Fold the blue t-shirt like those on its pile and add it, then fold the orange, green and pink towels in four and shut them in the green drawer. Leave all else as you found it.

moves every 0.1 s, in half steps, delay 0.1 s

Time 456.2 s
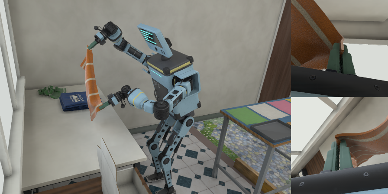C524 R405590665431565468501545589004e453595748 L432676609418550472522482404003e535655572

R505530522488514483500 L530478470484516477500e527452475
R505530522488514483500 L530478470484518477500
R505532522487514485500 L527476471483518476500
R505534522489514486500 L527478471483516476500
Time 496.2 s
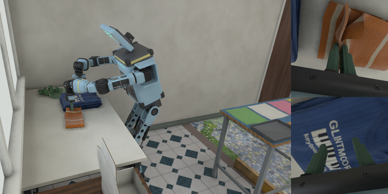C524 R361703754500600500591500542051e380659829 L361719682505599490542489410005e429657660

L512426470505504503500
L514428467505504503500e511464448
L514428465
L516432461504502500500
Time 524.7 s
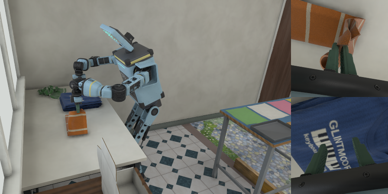C524 R361703754500600500591500542051e380659829 L388696630500600500538500408006e463647612

L478504556
L478506556
L478506556
L479506554
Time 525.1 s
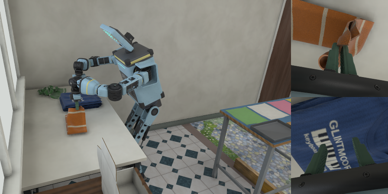C524 R361703754500600500591500542051e380659829 L383697642500600500538500408006e456648617

L483504545
L489504532e484496515
L495502515
hold
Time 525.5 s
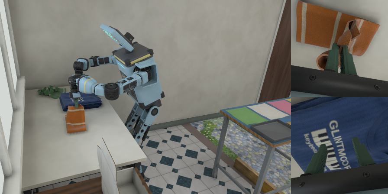C524 R361703754500600500591500542051e380659829 L380698652500600499538499408006e451649622

hold
hold
hold
hold
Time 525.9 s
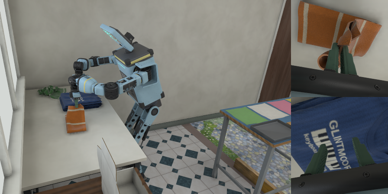C524 R361703754500600500591500542051e380659829 L380698653500600500538500408006e451649622

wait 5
L497498505
L494494513
L490490522
L488488525502502501500
L487488527
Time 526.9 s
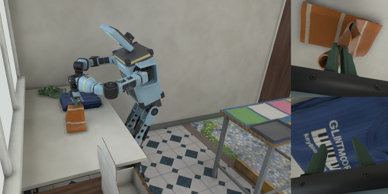C524 R361703754500600500591500542051e380659829 L379697655500600500538499408006e449648623

L488488525
L492490523
L492492516
L496496509
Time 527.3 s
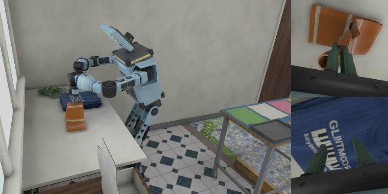C524 R361703754500600500591500542051e380659829 L376695660500600500537500407006e446647626

hold
hold
hold
hold
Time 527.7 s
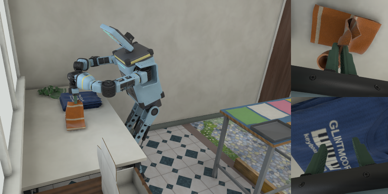C524 R361703754500600500591500542051e380659829 L376694661500600500537500407006e445647627

hold
hold
hold
hold
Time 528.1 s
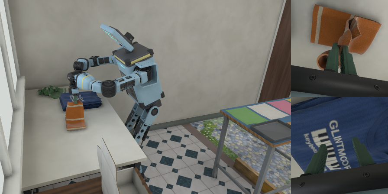C524 R361703754500600500591500542051e380659829 L376694661500600500537500407006e445647627

hold
hold
L498508504
L496518509
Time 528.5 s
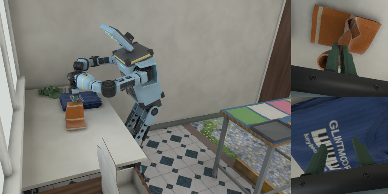C524 R361703754500600500591500542051e380659829 L376694661500600500537500407006e445647627

L495528515
L493534519
L492540523
L492540523
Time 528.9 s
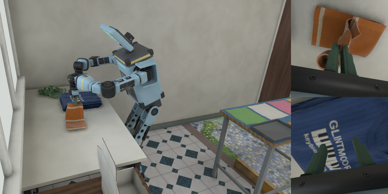C524 R361703754500600500591500542051e380659829 L375699664500600500537500407006e444650629

L492538523
L492538523
L491538520497498501500
L492538521496498500500
